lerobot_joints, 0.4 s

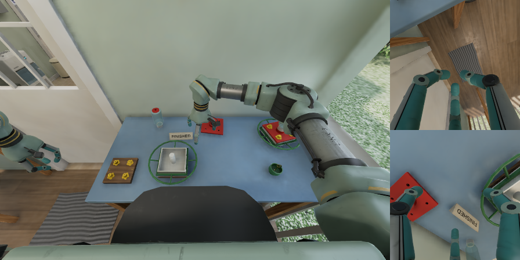R joints 86 14 -94 83 -124 102 112, 531 -27 98, -1 1 -100, -26 96 1, 124, tips 0 -76 147, 59 34 147, -57 33 147. L joints 14 63 11 91 123 -150 65, 368 593 99, 0 0 -100, -99 -13 0, 23, tips 0 20 147, 17 -10 146, -17 -10 147. Torso joints 366. Base. Camera 104 2 598, 66 -1 -75, -1 -100 0
{"right_j1.pos": 86.1, "right_j2.pos": 14.3, "right_j3.pos": -93.7, "right_j4.pos": 82.7, "right_j5.pos": -124.3, "right_j6.pos": 101.7, "right_j7.pos": 111.8, "right_grip.pos": 87, "right_thumb_x.pos": 0.0, "right_thumb_y.pos": -75.5, "right_thumb_z.pos": 147.0, "right_index_x.pos": 59.2, "right_index_y.pos": 33.8, "right_index_z.pos": 146.8, "right_middle_x.pos": -57.5, "right_middle_y.pos": 33.3, "right_middle_z.pos": 146.9, "left_j1.pos": 13.5, "left_j2.pos": 62.8, "left_j3.pos": 11.0, "left_j4.pos": 91.0, "left_j5.pos": 123.2, "left_j6.pos": -150.1, "left_j7.pos": 65.1, "left_grip.pos": 16, "left_thumb_x.pos": 0.0, "left_thumb_y.pos": 20.0, "left_thumb_z.pos": 146.7, "left_index_x.pos": 16.8, "left_index_y.pos": -9.6, "left_index_z.pos": 146.3, "left_middle_x.pos": -17.0, "left_middle_y.pos": -9.6, "left_middle_z.pos": 146.7, "t1.pos": 365.9, "forward.pos": 0.0, "left.pos": 0.0, "turn_left.pos": 0.0}

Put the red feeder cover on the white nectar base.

{"right_j1.pos": 85.3, "right_j2.pos": 12.1, "right_j3.pos": -97.1, "right_j4.pos": 56.2, "right_j5.pos": -118.7, "right_j6.pos": 96.6, "right_j7.pos": 78.8, "right_grip.pos": 66, "right_thumb_x.pos": 0.0, "right_thumb_y.pos": -60.5, "right_thumb_z.pos": 147.1, "right_index_x.pos": 44.0, "right_index_y.pos": 25.5, "right_index_z.pos": 146.9, "right_middle_x.pos": -42.2, "right_middle_y.pos": 24.4, "right_middle_z.pos": 146.9, "left_j1.pos": 13.5, "left_j2.pos": 62.8, "left_j3.pos": 11.0, "left_j4.pos": 90.9, "left_j5.pos": 123.2, "left_j6.pos": -150.1, "left_j7.pos": 65.0, "left_grip.pos": 16, "left_thumb_x.pos": 0.0, "left_thumb_y.pos": 19.9, "left_thumb_z.pos": 146.2, "left_index_x.pos": 17.0, "left_index_y.pos": -10.0, "left_index_z.pos": 146.5, "left_middle_x.pos": -17.4, "left_middle_y.pos": -9.8, "left_middle_z.pos": 146.9, "t1.pos": 365.9, "forward.pos": 0.1, "left.pos": 0.0, "turn_left.pos": 0.0}
